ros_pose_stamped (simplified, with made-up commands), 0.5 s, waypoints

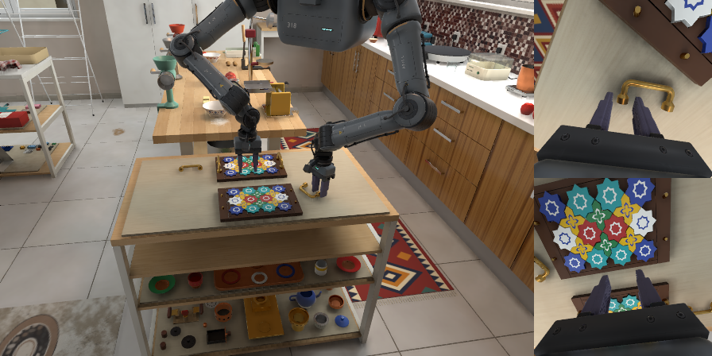R 287 -114 117, 0 0 -100, 71 -71 0, 45. L 145 123 33, 0 0 -100, -35 -94 0, 36. Base. Camera 1217 621 785, -70 -49 -51, -58 81 2
right_pose: {position: {x: 0.2867, y: -0.1144, z: 0.1167}, orientation: {x: 0.924, y: 0.383, z: 0.000, w: 0.001}}
right_gripper: {position: 0.0451}
left_pose: {position: {x: 0.1447, y: 0.1229, z: 0.0330}, orientation: {x: -0.984, y: 0.177, z: -0.001, w: 0.001}}
left_gripper: {position: 0.0361}
base: {forward: 0.0000, left: 0.0000, turn_left: 0.000}

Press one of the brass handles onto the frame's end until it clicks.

right_pose: {position: {x: 0.2867, y: -0.1143, z: 0.1166}, orientation: {x: 0.924, y: 0.383, z: 0.000, w: 0.001}}
left_pose: {position: {x: 0.1450, y: 0.1227, z: 0.0246}, orientation: {x: -0.984, y: 0.177, z: -0.001, w: 0.000}}
left_gripper: {position: 0.0121}
base: {forward: 0.0001, left: 0.0001, turn_left: 0.000}
